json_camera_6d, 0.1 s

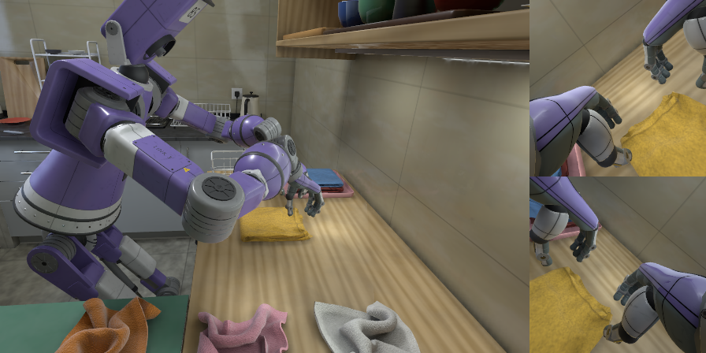R 102 99 896, -11 91 41, 91 -7 41, 43, tips 15 18 124, 21 76 125, 4 76 126, -12 76 121. L 90 55 1025, -11 94 33, -99 -13 6, 43, tips 15 -18 124, 21 -76 125, 4 -76 125, -13 -76 122. Base. Camera 528, 4 -92 -38
{"right": {"position": [0.102, 0.099, 0.896], "rotation": [-0.403, -0.415, 0.816, 0.908, -0.073, 0.412], "gripper": 0.043, "thumb": [0.015, 0.018, 0.124], "index": [0.021, 0.076, 0.125], "middle": [0.004, 0.076, 0.126], "ring": [-0.012, 0.076, 0.121]}, "left": {"position": [0.090, 0.055, 1.025], "rotation": [-0.095, 0.317, -0.944, -0.990, -0.130, 0.056], "gripper": 0.043, "thumb": [0.015, -0.018, 0.124], "index": [0.021, -0.076, 0.125], "middle": [0.004, -0.076, 0.125], "ring": [-0.013, -0.076, 0.122]}, "base": [0.000, 0.000, 0.000]}

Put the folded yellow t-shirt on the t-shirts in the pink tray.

{"right": {"position": [0.110, 0.108, 0.914], "rotation": [-0.384, -0.442, 0.811, 0.913, -0.052, 0.404], "gripper": 0.043, "thumb": [0.015, 0.018, 0.124], "index": [0.021, 0.076, 0.125], "middle": [0.004, 0.076, 0.126], "ring": [-0.012, 0.077, 0.121]}, "left": {"position": [0.096, 0.072, 1.027], "rotation": [-0.092, 0.291, -0.952, -0.987, -0.154, 0.048], "gripper": 0.043, "thumb": [0.015, -0.018, 0.124], "index": [0.021, -0.076, 0.125], "middle": [0.004, -0.076, 0.125], "ring": [-0.013, -0.077, 0.122]}, "base": [0.000, 0.000, 0.000]}
